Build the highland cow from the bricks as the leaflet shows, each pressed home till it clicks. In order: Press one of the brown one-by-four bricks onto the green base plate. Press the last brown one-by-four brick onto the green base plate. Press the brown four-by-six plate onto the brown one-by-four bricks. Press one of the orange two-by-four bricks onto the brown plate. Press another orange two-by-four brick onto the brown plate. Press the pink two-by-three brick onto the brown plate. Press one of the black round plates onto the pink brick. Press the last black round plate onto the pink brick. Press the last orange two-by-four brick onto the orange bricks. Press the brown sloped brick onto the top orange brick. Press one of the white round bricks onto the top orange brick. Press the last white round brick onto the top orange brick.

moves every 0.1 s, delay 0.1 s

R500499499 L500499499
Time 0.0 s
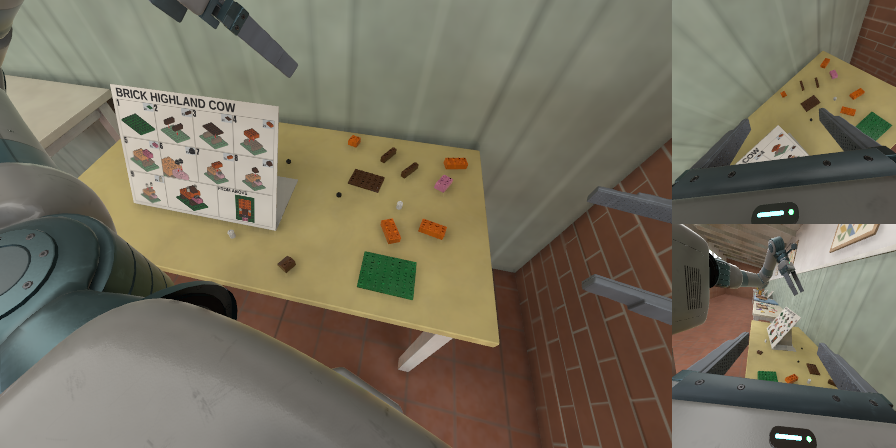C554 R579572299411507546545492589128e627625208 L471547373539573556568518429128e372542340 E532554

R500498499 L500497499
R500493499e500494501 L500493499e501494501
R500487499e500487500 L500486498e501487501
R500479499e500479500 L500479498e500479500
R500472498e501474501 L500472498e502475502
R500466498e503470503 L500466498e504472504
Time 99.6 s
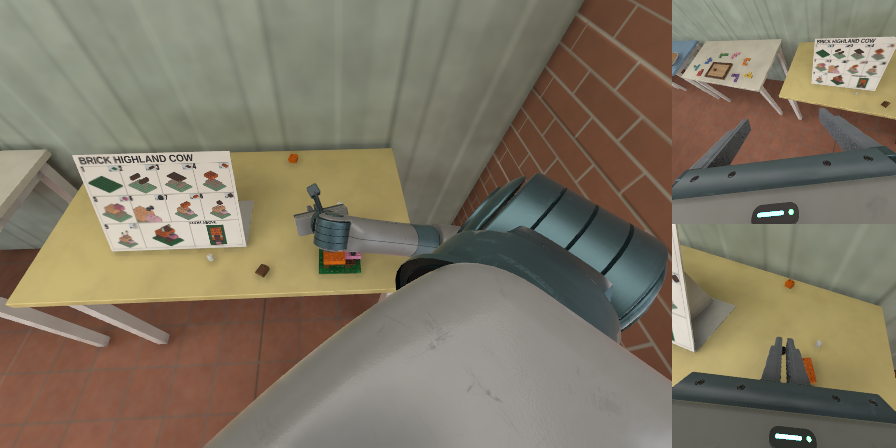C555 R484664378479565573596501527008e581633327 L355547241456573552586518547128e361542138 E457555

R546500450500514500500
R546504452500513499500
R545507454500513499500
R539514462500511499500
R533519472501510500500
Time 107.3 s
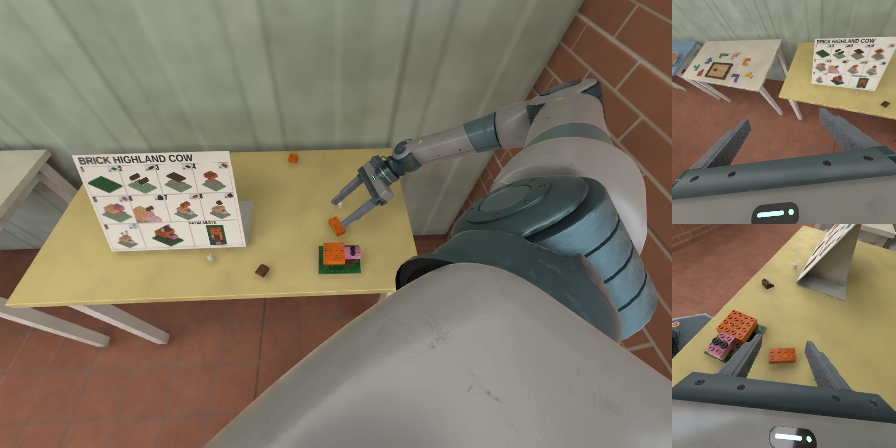C555 R501674382430566474465500594080e601573360 L355547241456573552586518547128e361542138 E457555

R496512498
R496510498500496500500
R498507498
hold
R499501499
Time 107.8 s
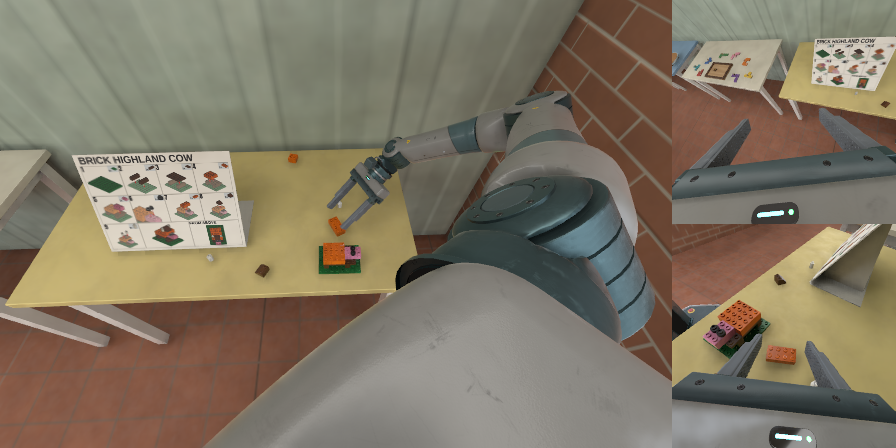C555 R499678382434567465453500588080e594580363 L355547241456573552586518547128e361542138 E457555

hold
hold
hold
R501499499
hold
hold
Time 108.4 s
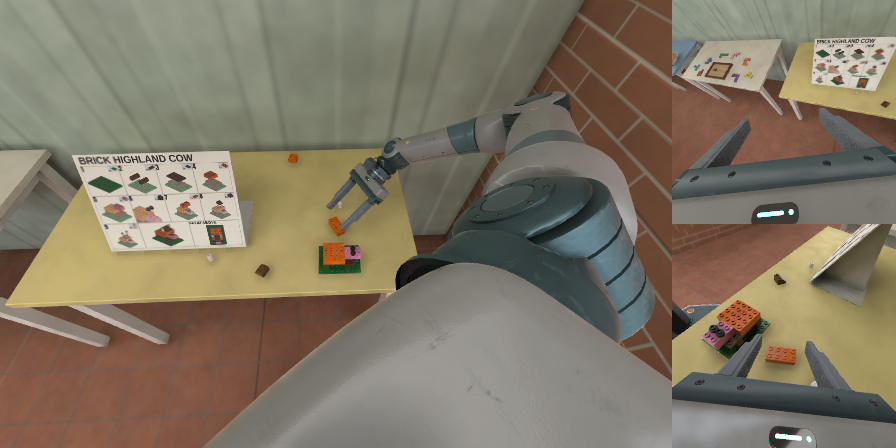C555 R499678381434567465453500588080e594580363 L355547241456573552586518547128e361542138 E457555

R498505498
R496513497
R495521496
R497523497500500500494
R499522498
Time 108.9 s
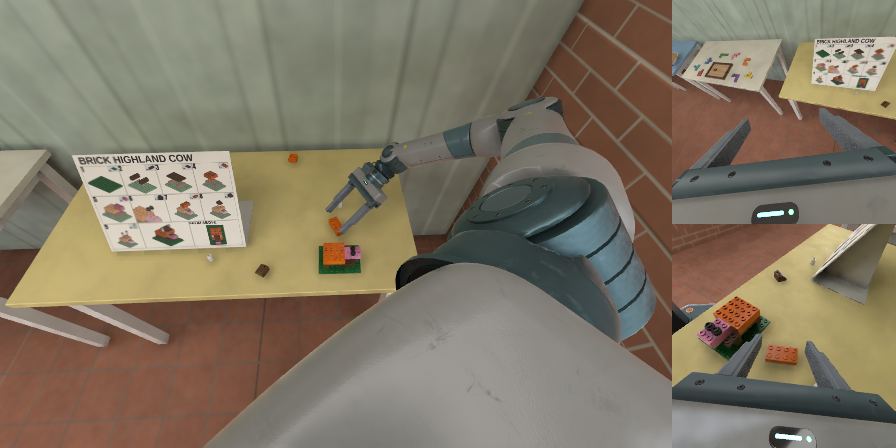C555 R498683381434567465453500588080e593582363 L355547241456573552586518547128e361542138 E457555

R500518499
R501512499
R500506500
hold
R500500499500500500494
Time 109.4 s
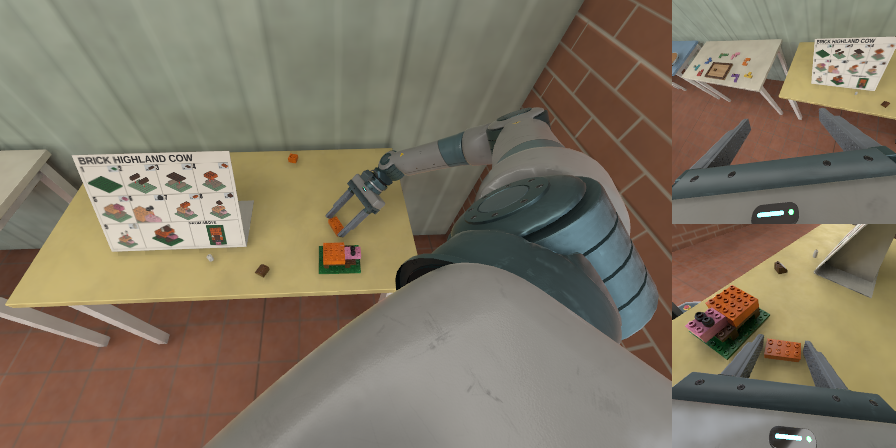C555 R498689381434567465453500588074e590587362 L355547241456573552586518547128e361542138 E457555

hold
R501499499500500500460
R501499499501500500460
R501499499501500500490
R500499499500500500490
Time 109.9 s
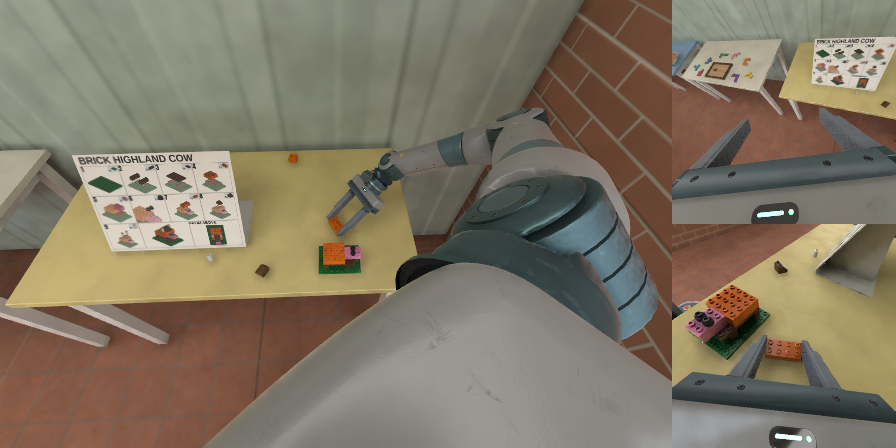C555 R498689381434567465453500588062e590588362 L355547241456573552586518547128e361542138 E457555

R500499499500500500490
hold
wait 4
R501487500
R501474498500501500500
R503460492500506500500
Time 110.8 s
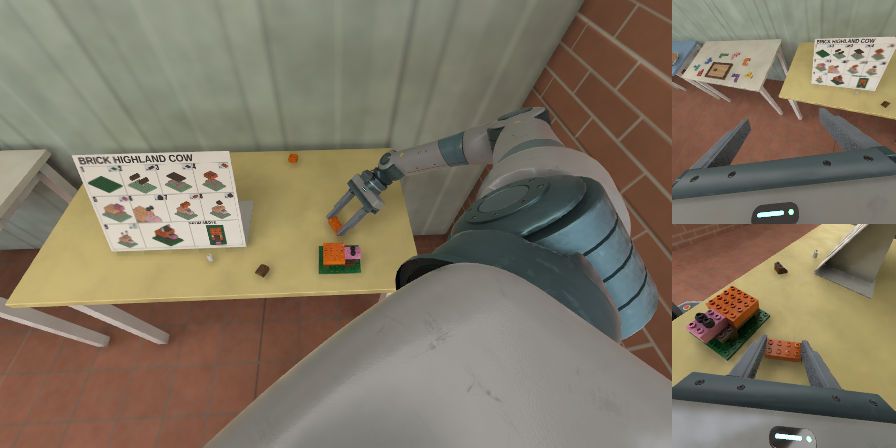C555 R498686381434567466453500588062e591585362 L355547241456573552586518547128e361542137 E457555

R505454483500512500500
R508456469500517500500
R511462457500521501500
R513472448499522501500
R514481447499522501500
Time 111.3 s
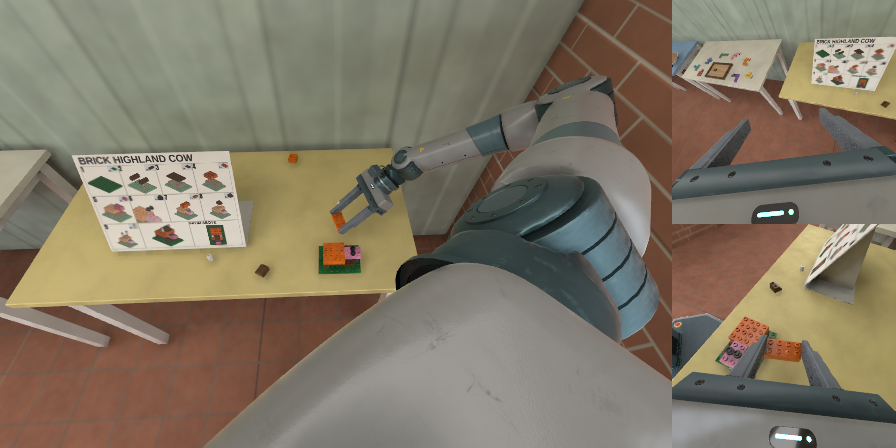C555 R500672371429567480472499596062e604571359 L355547241456573552586518547128e361542138 E457555

R511490457499517501500
R506496471499511501500
R503500482500506500500
R502502487500505500500
R503502488500505500500
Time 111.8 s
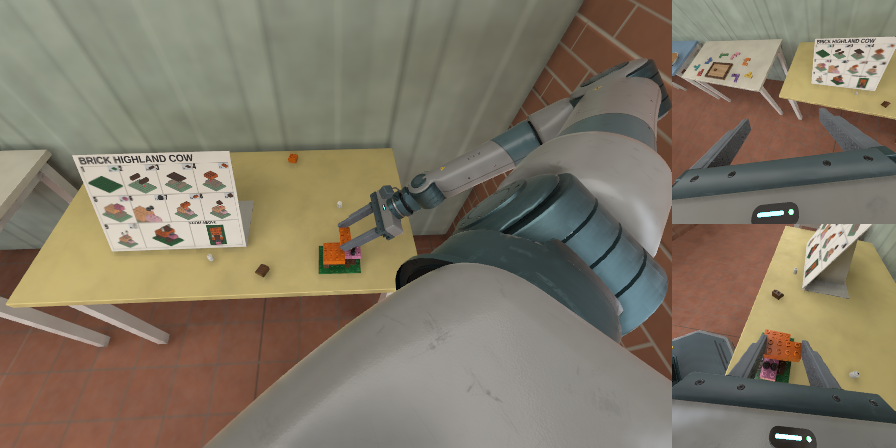C555 R503668356426567494491500600062e612563354 L355547241456573552586518547128e361542138 E457555

R503502488500505500500
R503503488500504500500
R500507491500503501500
R498511495
R498510498
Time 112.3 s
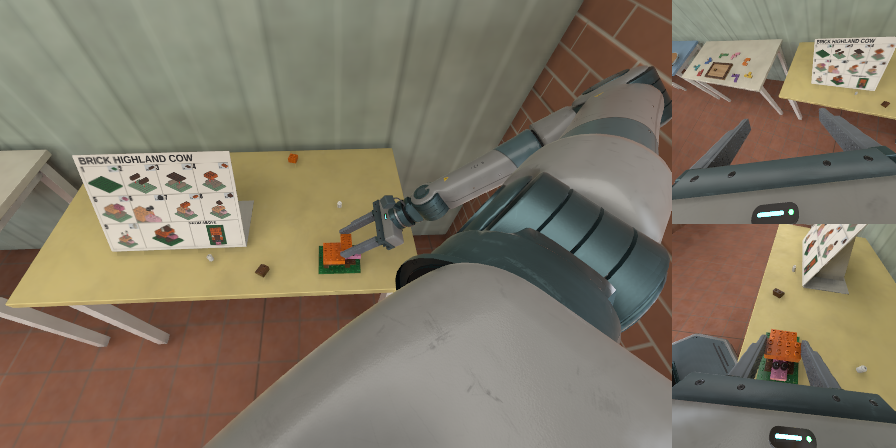C555 R504670352426567498497500600062e614564352 L355547241456573552586518547128e361542138 E457555

hold
hold
hold
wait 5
R500503500
R500506500
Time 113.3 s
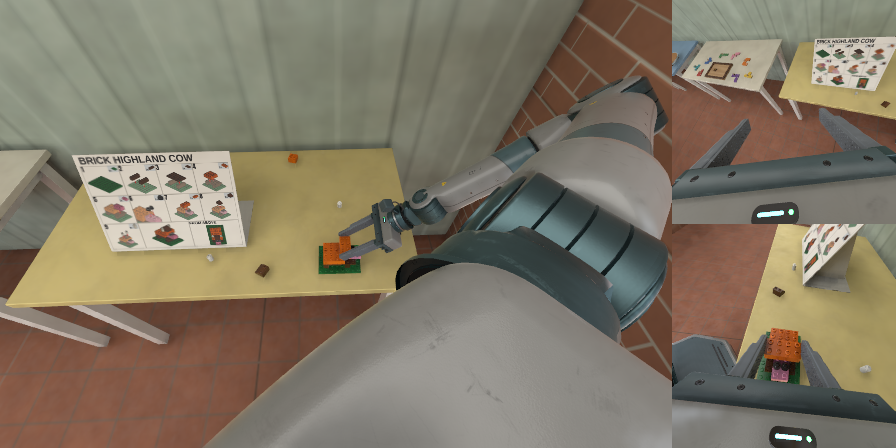C555 R503673352425567498498500600062e614568351 L355547241456573552586518547128e361542138 E457555

R500507500
R501506500
R501504499
R501504499
R501505499501500499500
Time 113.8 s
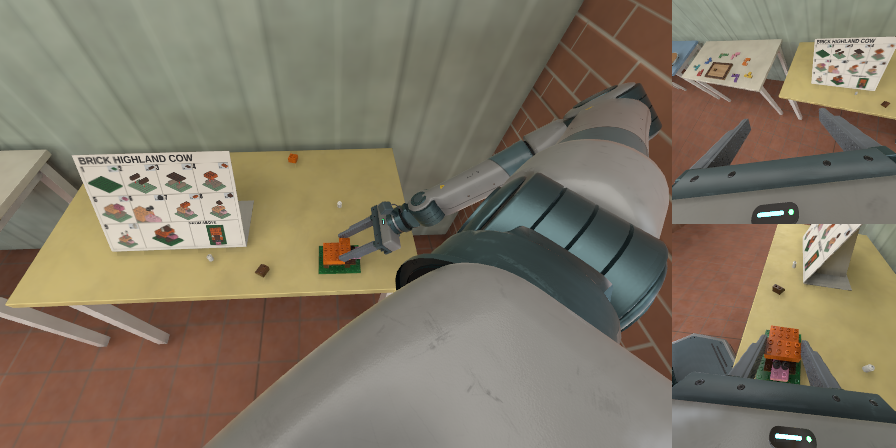C555 R503675352425567498498500600062e613570351 L355547241456573552586518547128e361542138 E457555

R501507500
R501508500
R501511500500500499500
hold
hold
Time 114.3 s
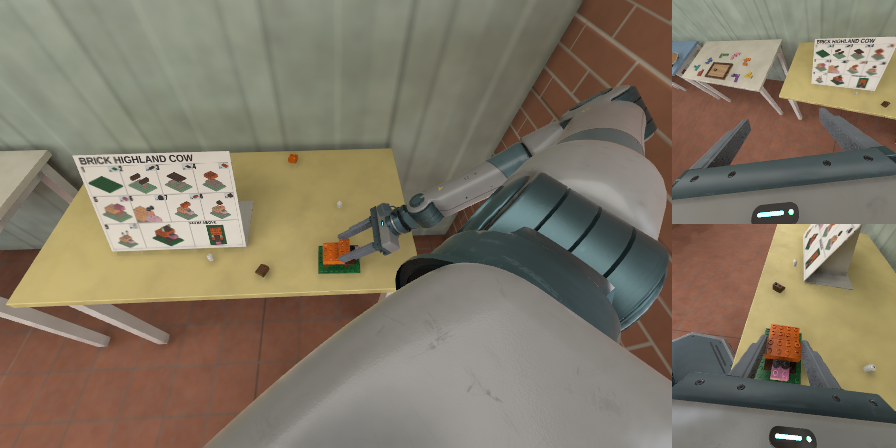C555 R502677353426567498497500600062e612572352 L355547241456573552586518547128e361542139 E457555

hold
hold
R502504500
R501500500500500500511
R501499500
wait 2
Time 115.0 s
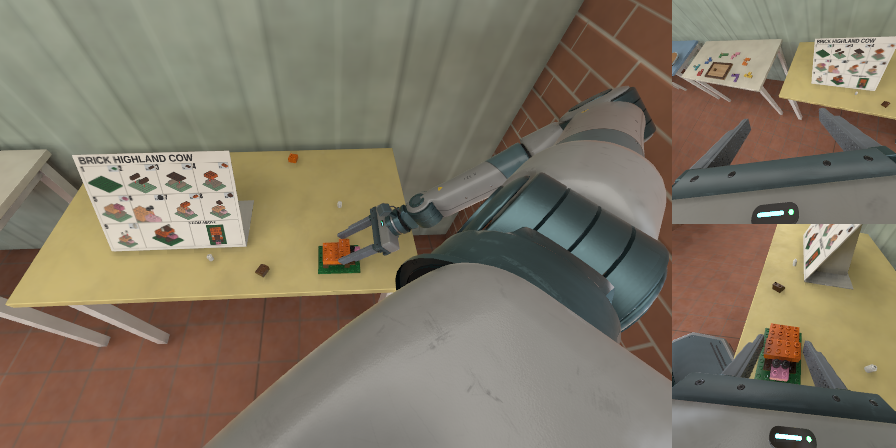C555 R502677352426567498497500600073e613572351 L355547241456573552586518547128e361542138 E457555

hold
hold
hold
hold
R501488499
R500478499500500500496
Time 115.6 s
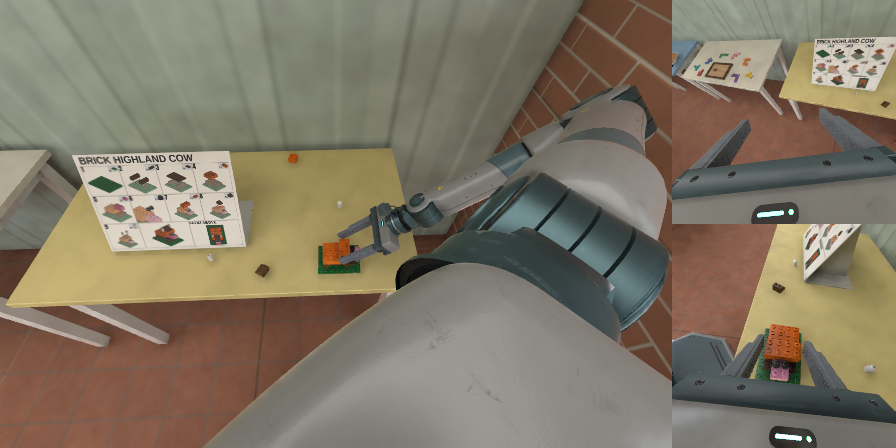C555 R503677352426567498497500600073e613571351 L355547241456573552586518547128e361542138 E457555

R496474498500501500500
R492479498500502500500
R489484497500503500500
R488487497500503499500
R488487496500504499500
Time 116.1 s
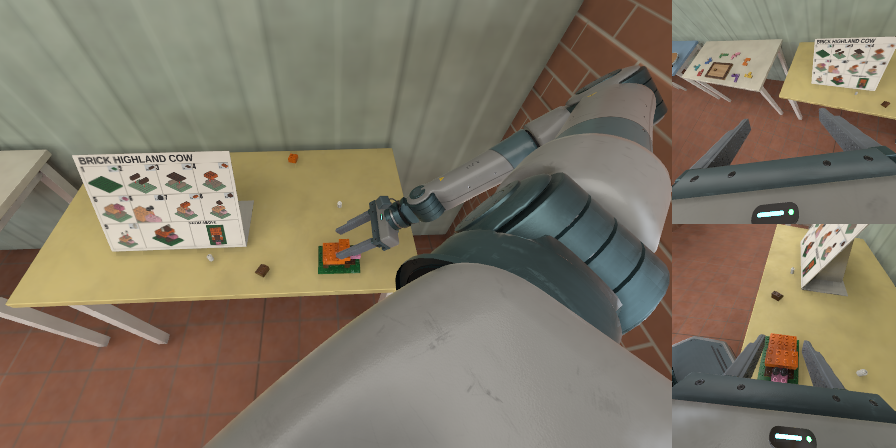C555 R501669352426567500499500600069e612565354 L355547241456573552586518547128e361542138 E457555

R485487497500504499495
R473487494500507499500
R458487491500510498494
R446490487500512497500
R441493486500513496495
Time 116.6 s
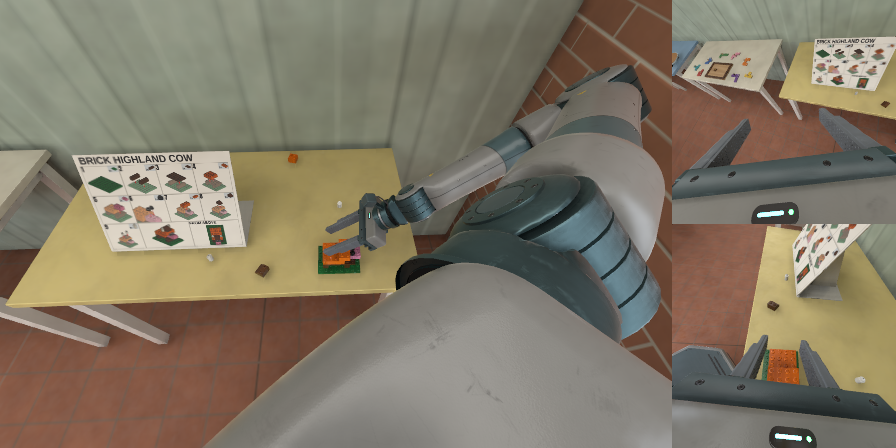C555 R491664351427568506508500600059e608567357 L355547241456573552586519547128e361542138 E457555

R440498487499514496500
R440501488499514497495
R440506488499514497500
R441510489499514497500
R443517490499514497500
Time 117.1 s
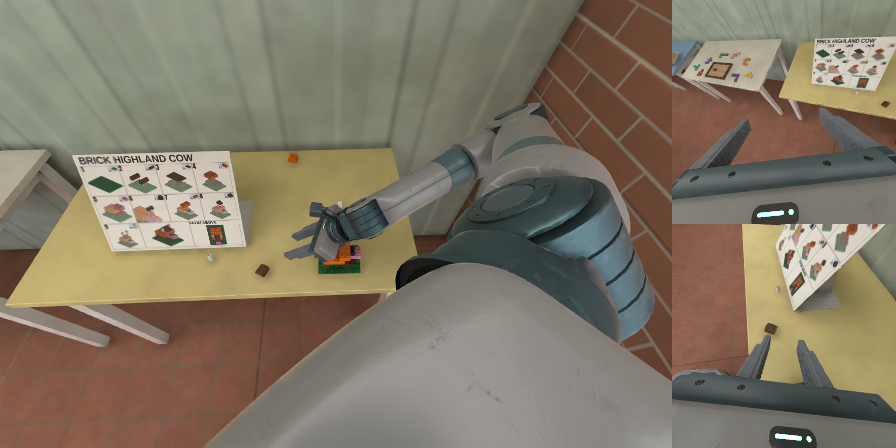C555 R467663346433572518526500596049e586588364 L355547241456573552586518547128e361542138 E457555

R447522492499514497500
R456527495499513497500
R468529498500511498500
R481526500500507499500
R491520501
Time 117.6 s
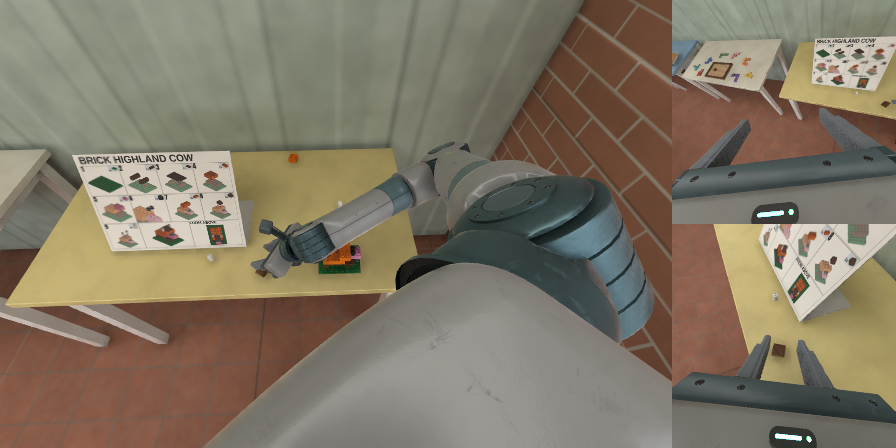C555 R446673343441575529544500590049e561609362 L355547241456573552586518547128e362542138 E457555

R497512502
R499507501
R500503501
hold
hold
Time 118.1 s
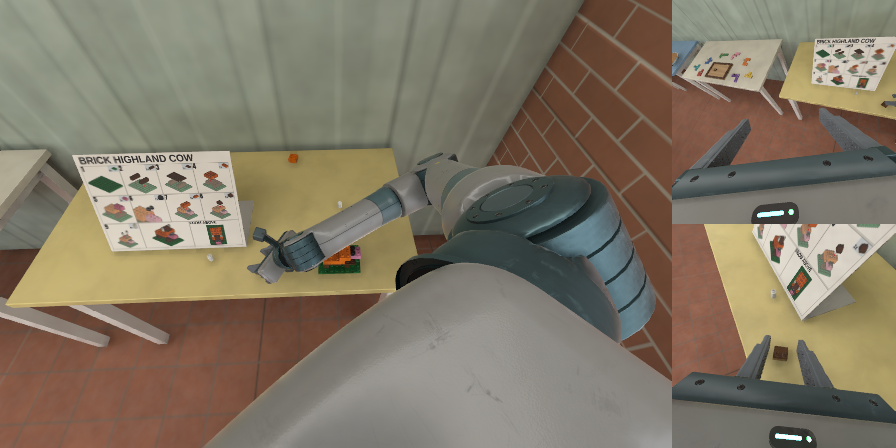C555 R443679343442575531547500588049e557613360 L355547241456573552586518547128e361542138 E457555

hold
R498508500500501500500
R496516500
R495523500
R498524500500501500493
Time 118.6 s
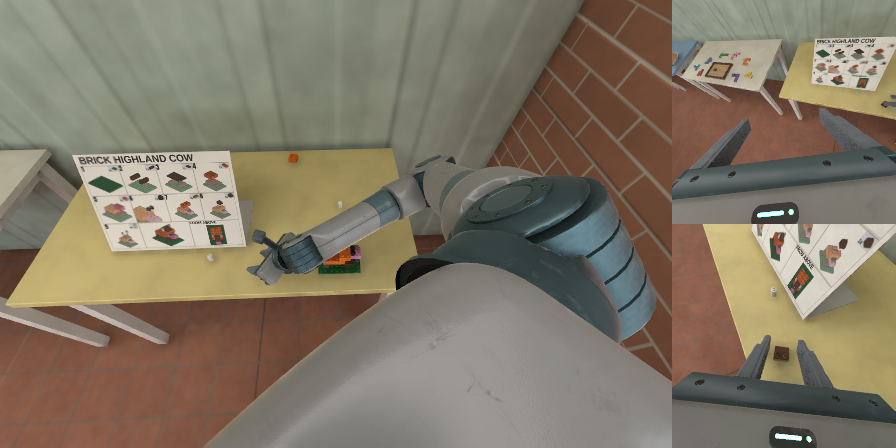C555 R442682344442575531547500588049e556614359 L355547241456573552586518547128e361542138 E457555

R500521500
R501517499500500500500
R502510500
hold
hold
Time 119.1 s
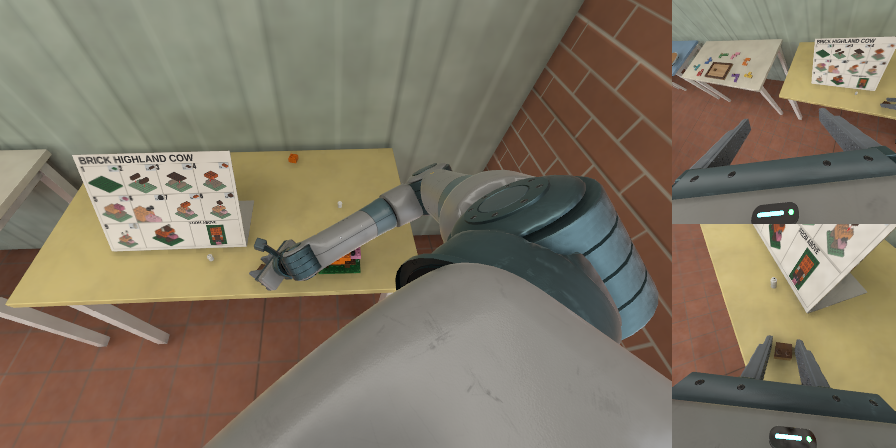C555 R442689344442576531548500588042e555617357 L355547241456573552586518547128e361542138 E457555

R501500500500500500494
hold
R501499500500500500464
R501499500
hold
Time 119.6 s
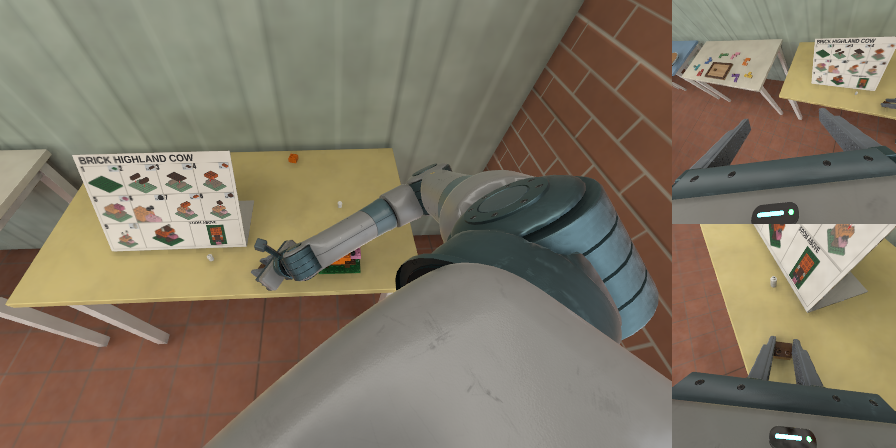C555 R442690344443576531548500588030e555617357 L355547241456573552586518547128e361542138 E457555

hold
R501486500
R500474501500501500500
R496466506500507500500
R491467512500513500500
R487471517500519500500
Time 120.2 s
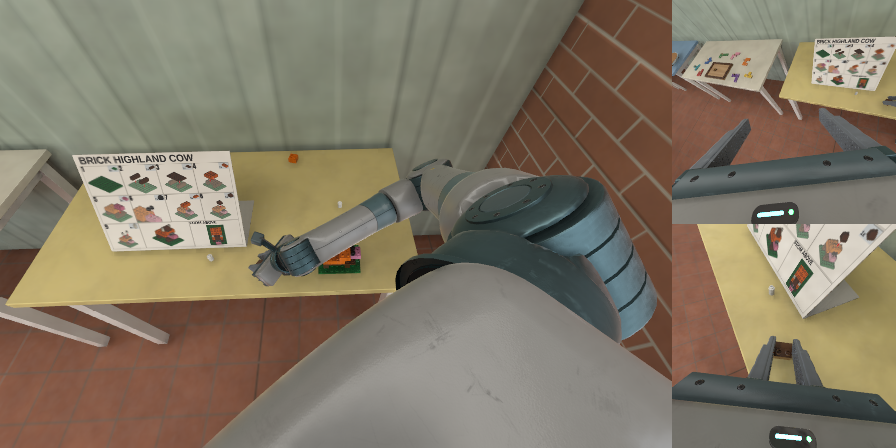C555 R441682345444576533551500586030e555615358 L355547241456573552586518547128e361542138 E457555

R486473521500522500500e469512493
R486474522500524500500
R488474523501525500500
R490473524501525500500
R493473524501525500500
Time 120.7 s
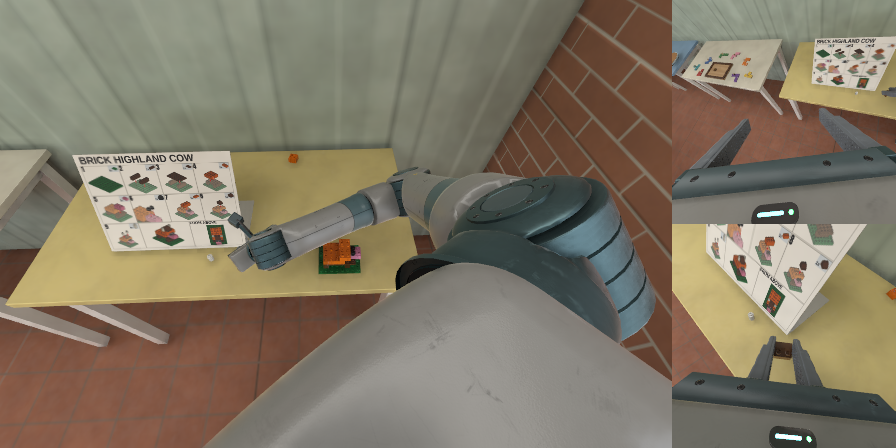C555 R435670354459576551577500563030e540620356 L355547241456573552586518547128e361542138 E457555

R495472524500524500500
R498472524500524500500
R503471523500524500500
R508472522501525500500
R514473521501525500500
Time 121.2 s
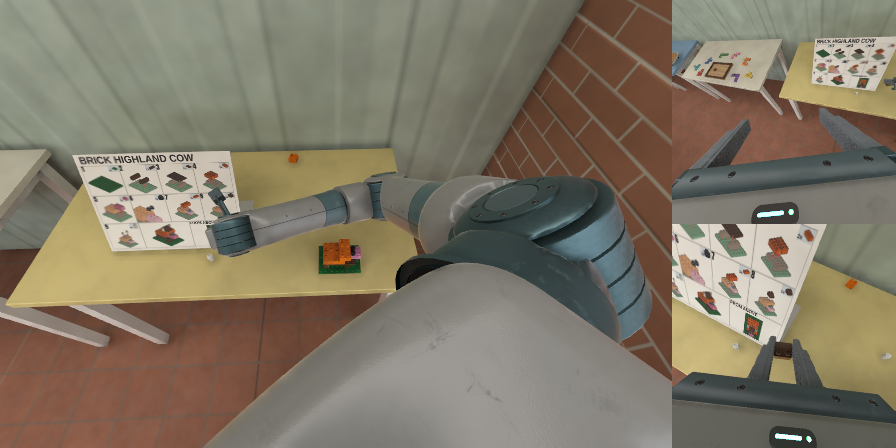C555 R434660363476576561593500537030e529620355 L355547241456573552586518547128e362542138 E457555

R518475518501524500500e479494502
R522479514500522500500e482469522
R524483511500520500500e482442541
R528486510500520500500e481422550
R534490508499522499500e481419545
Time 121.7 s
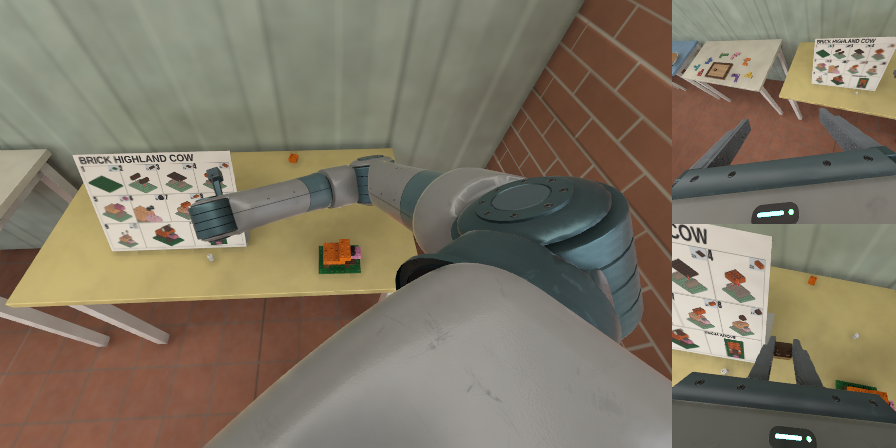C555 R442651370497575566600501503030e519606364 L355547241456573552586518547128e362542138 E457555

R539492506498524499500e483427534
R542494504498525499500e486439524
R542497501499526499500e490452517
R542500498499526500500e493462512
R541502496499525500500e495471508
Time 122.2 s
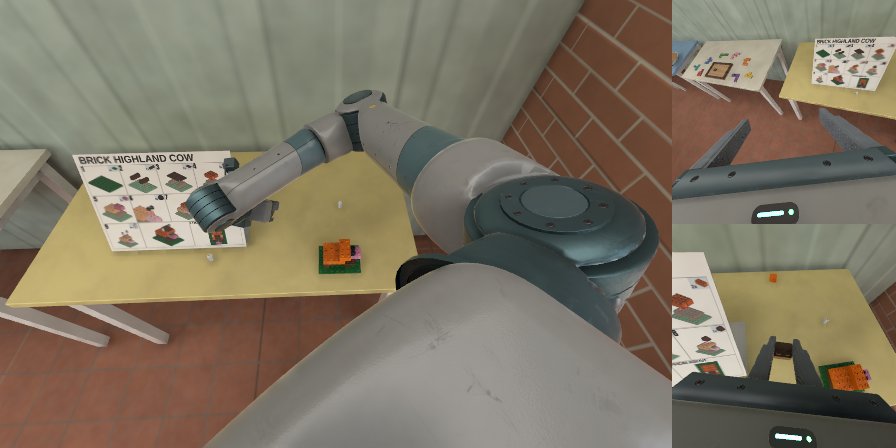C555 R456649371517575564596500473030e515585374 L355547241456573552586518547128e362542138 E457555

R540503494499525500500e498479506
R539504493499525499500e502486505
R539506491499525499500e503492503
R538507491500525500500e506495503
R537509489500524500500e508497503
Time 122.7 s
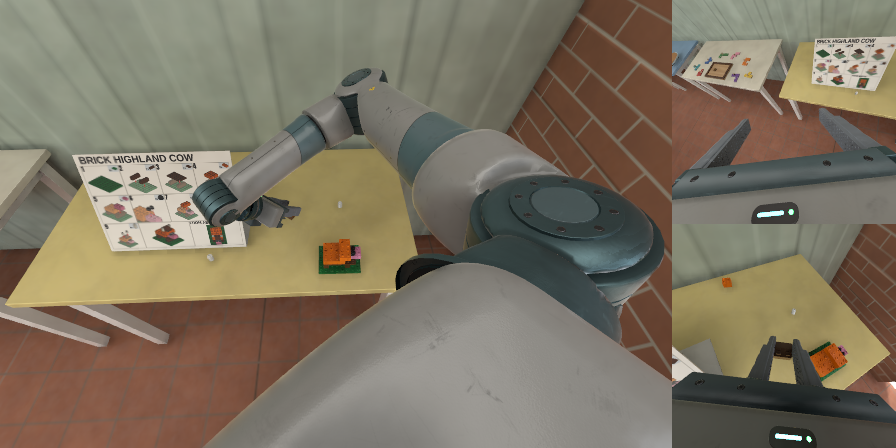C555 R471650369539575553581500441030e514576376 L355547241456573552586518547128e362542138 E457555

R536510489500524500500e509497503
R535511488499524500500e509495503
R535512487500524500500e510494504
R534512486500525500500e509493504
R533513485500525500500e510493504
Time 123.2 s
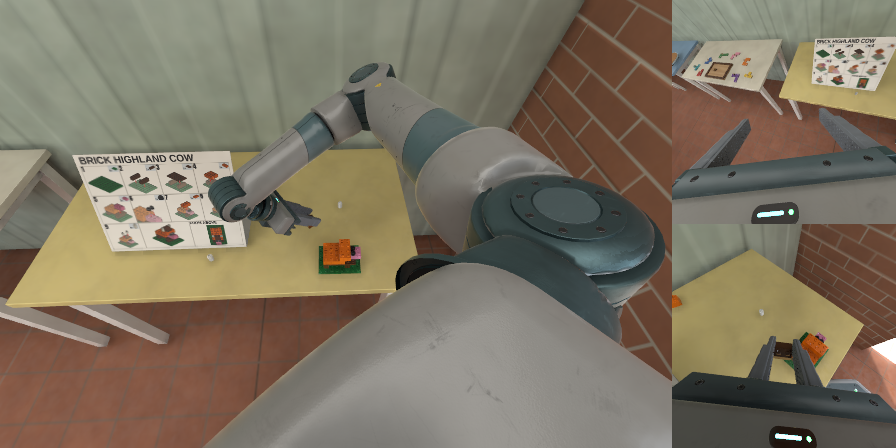C555 R487656363555575536553501415030e519574378 L355547241456573552586518547128e362542137 E457555

R532514484499525500500e511492504
R531516483499524500500e511495503
R530517483499524500500e513497503
R529517482500524500500
R528518481500524500500
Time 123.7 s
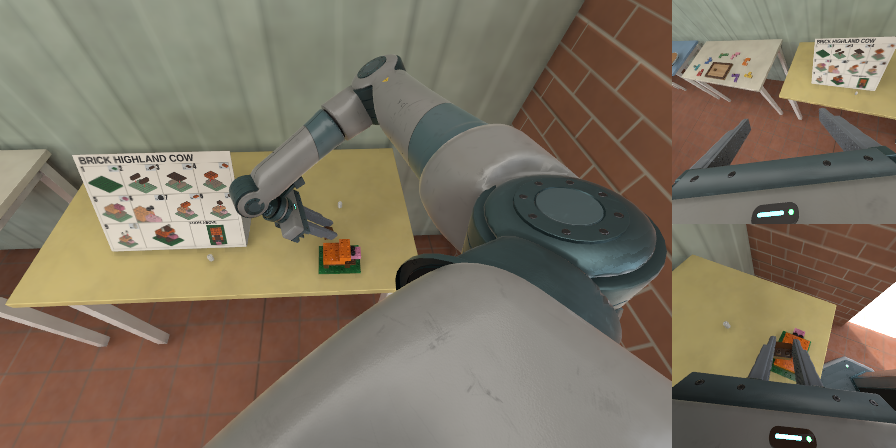C555 R498662357564575516525500403030e523572379 L355547241456573552586518547128e362542137 E457555

R524519483500521500500
R517519489
R511515495
R506509498500502501500
R503504499
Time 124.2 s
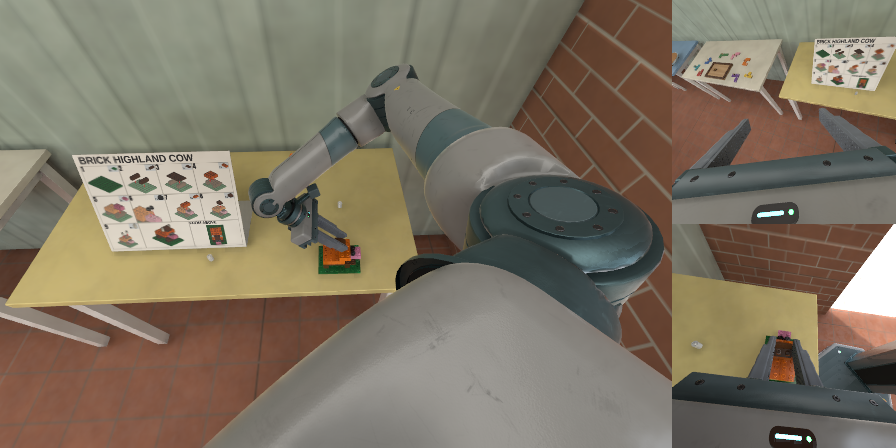C555 R506669352566575502503500400030e530576379 L355547241456573552586518547128e361542137 E457555

hold
R501500500
hold
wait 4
R505499500
R508499500
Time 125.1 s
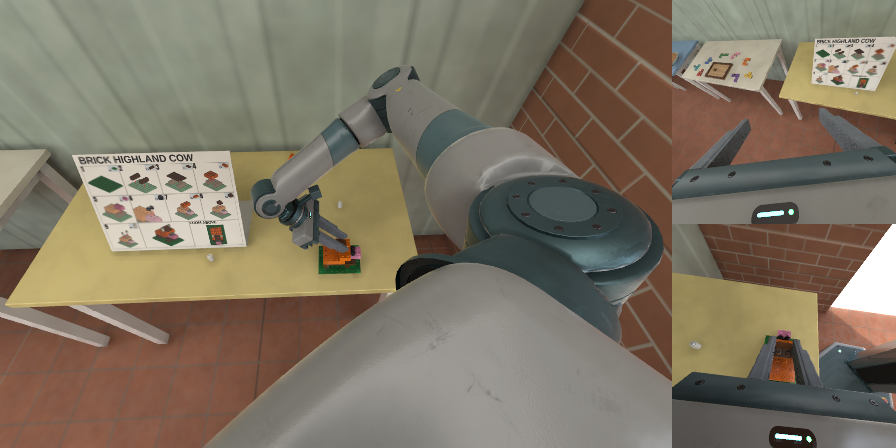C555 R506670352565576502502500400030e530577379 L355547241456573552586518547128e362542138 E457555

R510500500500501500500
R508501500
R505502500
R503503499
R501504499
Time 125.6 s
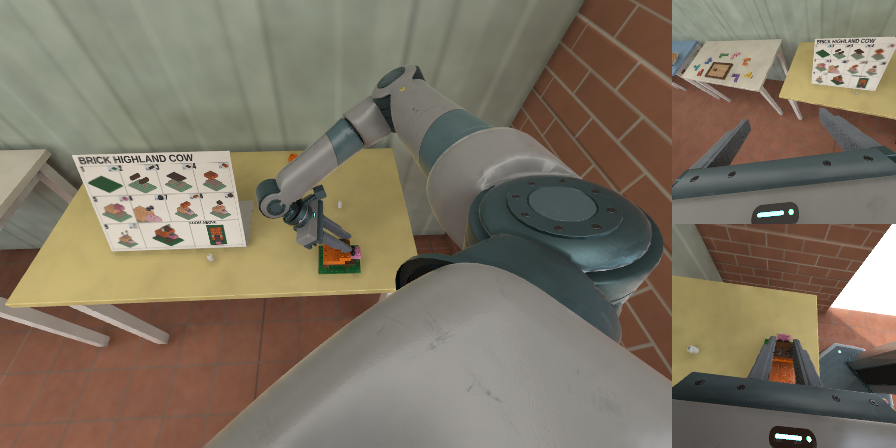C555 R509670352566576501502500400030e533577379 L355547241456573552586518547128e361542137 E457555

R501504499
R501505500
R501506500
R501507500500500501500
R501509500
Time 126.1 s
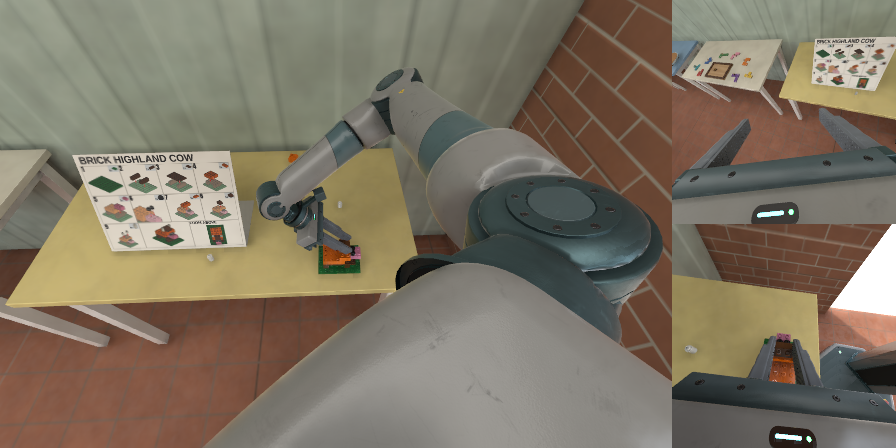C555 R509671352566575501502500400030e532578379 L355547241456573552586518547128e362542138 E457555

hold
hold
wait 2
R501503500500500501500
R501500500500500500510
R501499500
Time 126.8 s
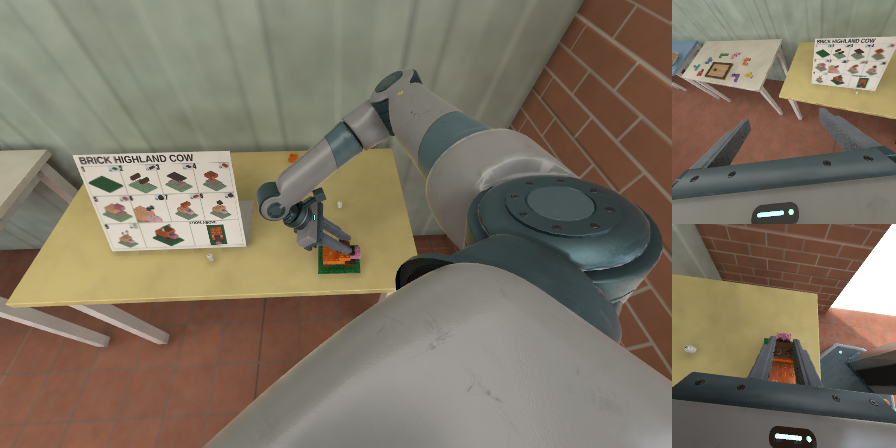C555 R508672353566575501502500400030e532578379 L355547241456573552586518547128e361542138 E457555

hold
hold
hold
hold
hold
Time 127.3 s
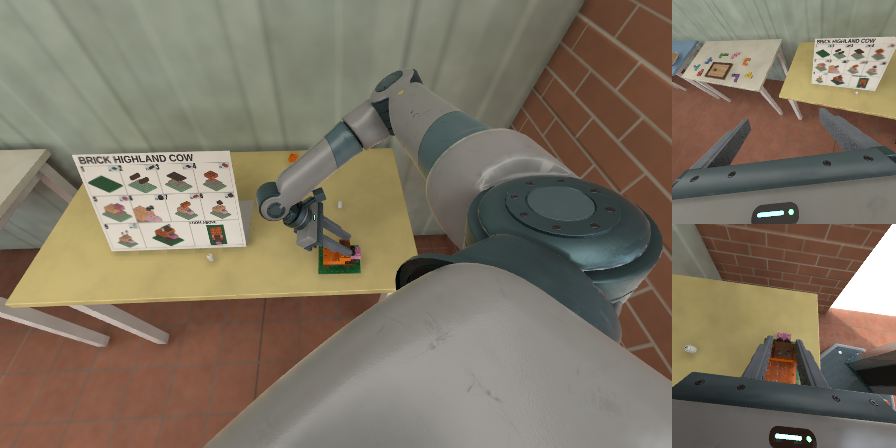C555 R509672352566575501502500400040e532578379 L355547241456573552586518547128e362542138 E457555

hold
R501487500
R501476501500499500500
R500469511500494500500e501477506
R499472523500487500497e498478505
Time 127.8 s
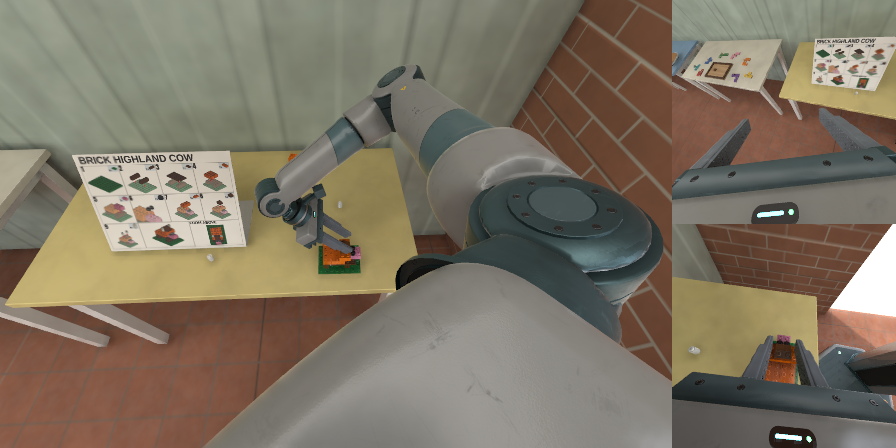C555 R509667352566575502502500400040e533576379 L355547241456573552586518547128e362542137 E457555

R497479536500481499500
R496486543500478499500
R496493546500477499500
R495497547501477499500
R496500547501476499500
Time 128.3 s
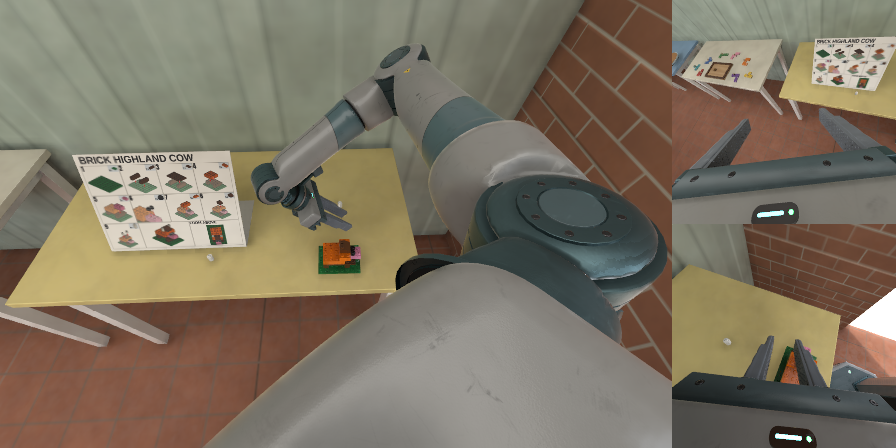C555 R507660369563575521532500405037e533568381 L355547241456573552586518547128e362542137 E457555

R496502547501476499496
R496504547501476500500
R496507546501476500500e506490502
R496510545501476500500
R496513544501476500500
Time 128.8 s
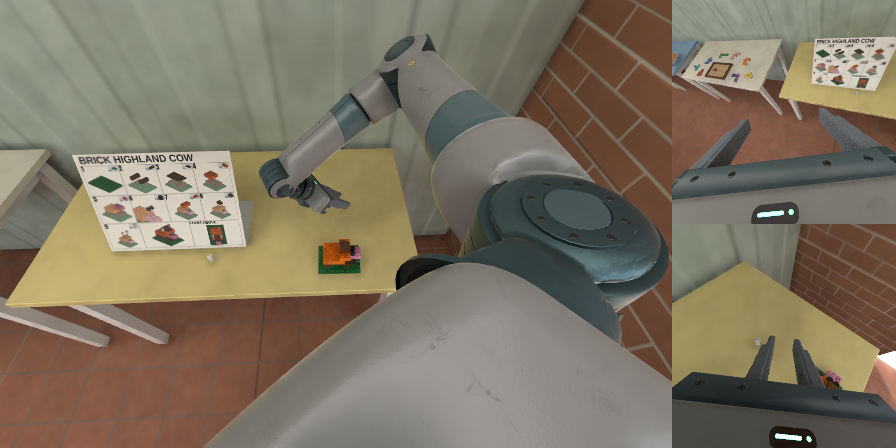C555 R505662387554574540559500419033e535565382 L355547241456573552586518547128e362542137 E457555

R497517543501476500500
R498522540501476500500e515508499
R500527534501477500500e519515498
R502531527501478500500e522523496
R503527518500484500500e519524495
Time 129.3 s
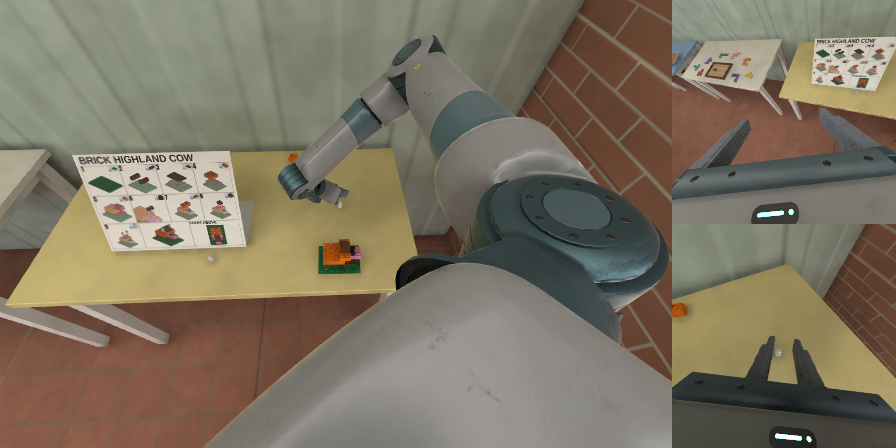C555 R504671404539573556582500443033e540566382 L355547241456573552586518547128e362542137 E457555

R503521510e514521495
R502513504e507513497
R502508501
hold
hold
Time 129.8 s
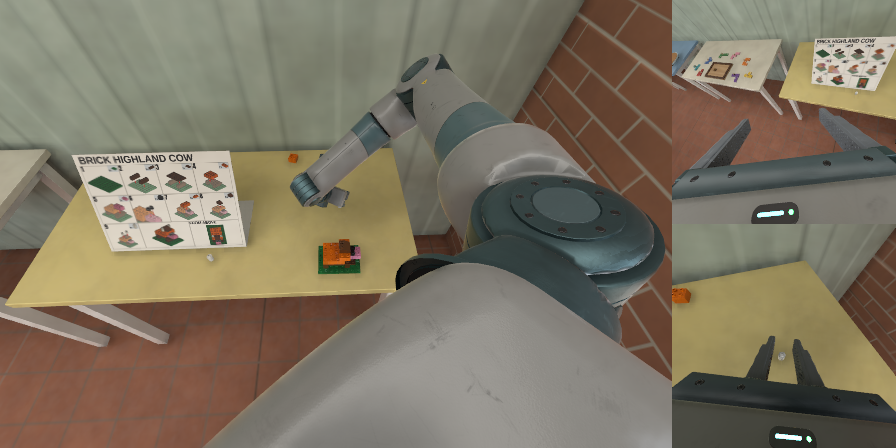C555 R504678407533573560588499452033e545573380 L355547241456573552586518547128e361542138 E457555

hold
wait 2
R502508501
R504516503
R504523502
R503524501500500501492
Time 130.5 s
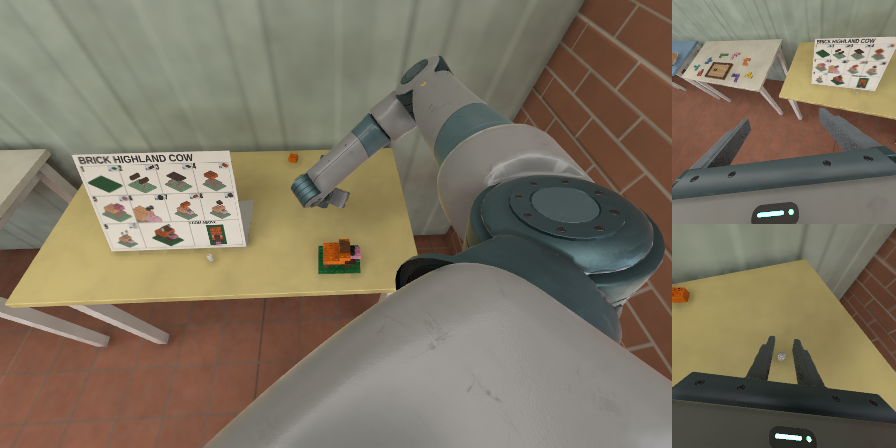C555 R505680408533573560588500452033e545574380 L355547241456573552586518547128e361542138 E457555

R501521500
R500517499
R500510499
hold
R501501500
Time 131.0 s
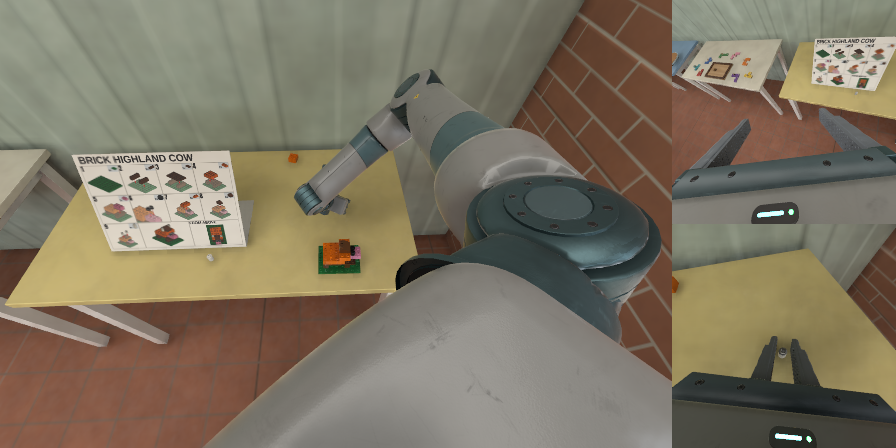C555 R505689408532573560588500452025e543579379 L355547241456573552586518547128e361542138 E457555

R501500500500500500494
hold
hold
R501499499500500500481
hold
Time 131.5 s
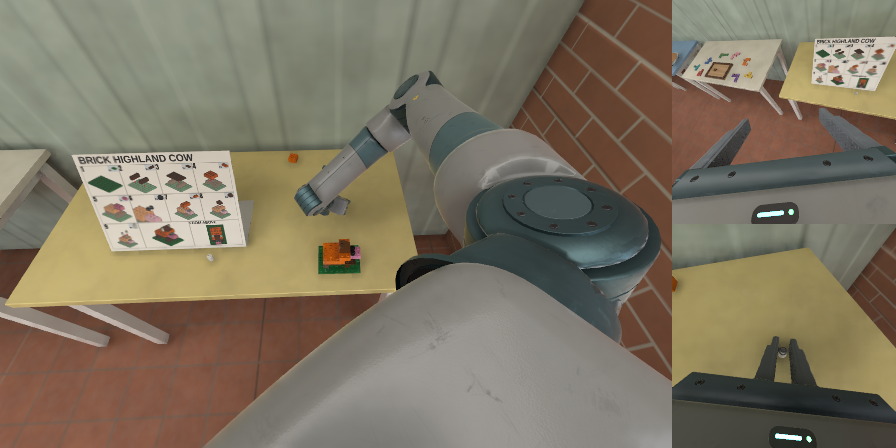C555 R505689408532573560588500452015e543579378 L355547241456573552586518547128e361542138 E457555

hold
hold
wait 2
R501488500
R501475499
R501461494500496500500e513475506
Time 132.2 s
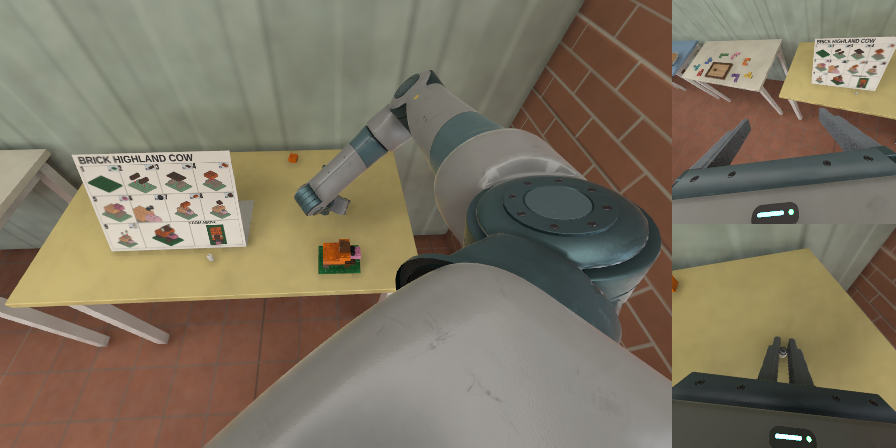C555 R505688408532573560588500452014e543579379 L355547241456573552586518547128e361542137 E457555

R501453487500492500500e518471506
R502450475500488500500e522470505
R503453464500485500500
R503459453500484499500
R504467446501483499500
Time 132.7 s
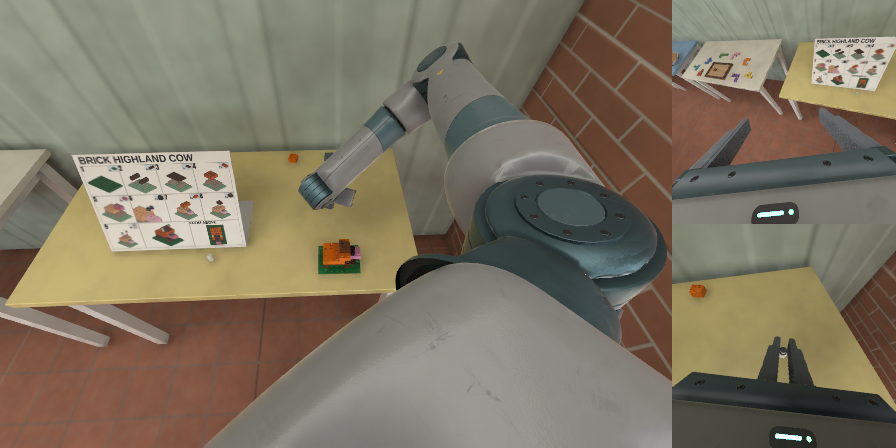C555 R506669400523574564594500465014e551568381 L355547241456573552586518547128e361542137 E457555

R503475441501483499500
R504482439500484500500
R504488438500484500500
R504493439500484500500e498525495
R504500444500485500500
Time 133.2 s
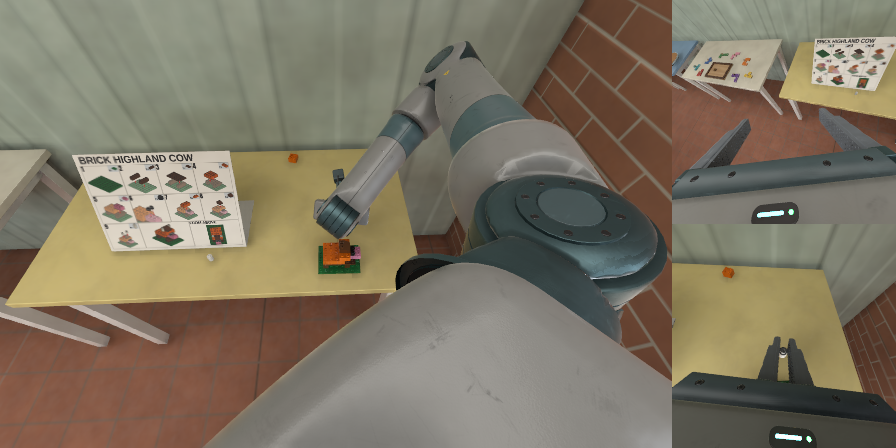C555 R507660376508573568599500488014e555568380 L355547241456573552586518547128e361542138 E457555

R503506453500487500500
R502511471e497526494
R501514487e504521494
R501511498e509514495
hold
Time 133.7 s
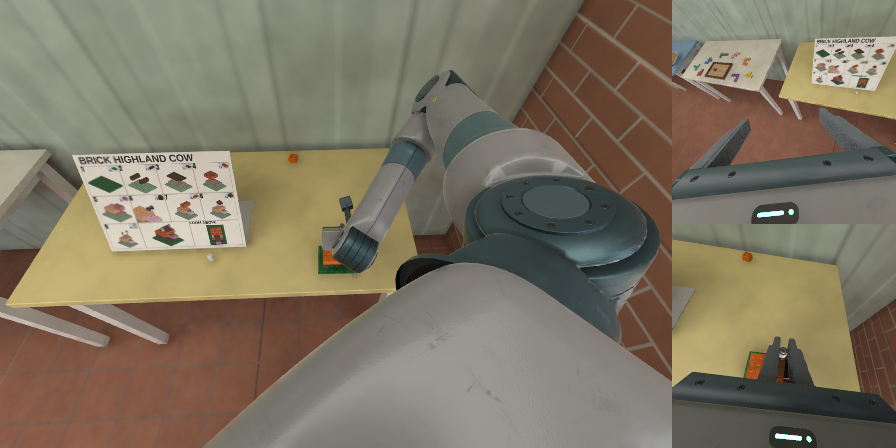C555 R507663362499573568600500502014e554579378 L355547241456573552586518547128e361542138 E457555

hold
hold
hold
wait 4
R496500500
R491500501
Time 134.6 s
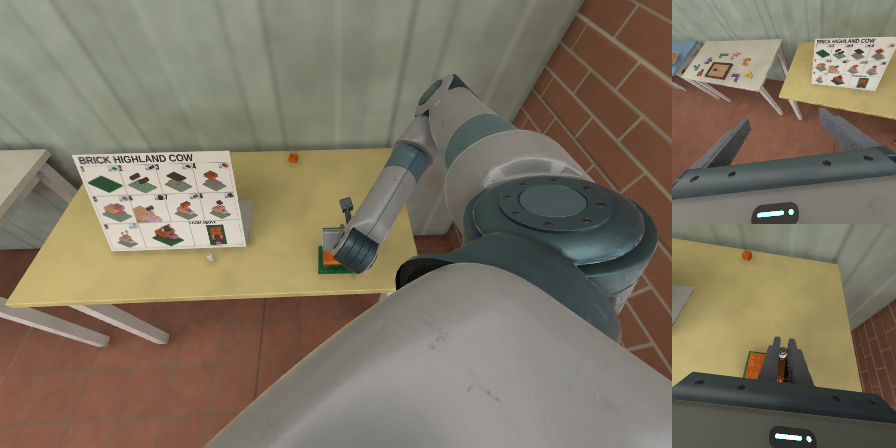C555 R507664362499573568600500502014e556580377 L355547241456573552586518547128e361542138 E457555

R489501501
R491502501
R495507500
R499512499
R501514498
